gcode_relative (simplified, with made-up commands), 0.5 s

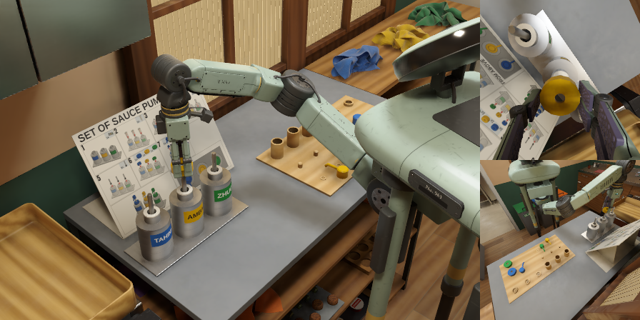R 544 419 223, -1 0 -100, -94 35 0, 53. Base. Camera -475 836 1042, 69 -40 -60, -51 -86 -3

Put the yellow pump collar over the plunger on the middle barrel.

G91 G1 X-0.2 Y1.5 Z-21.1 A0.2 B-0.7 C0.1 S46.6
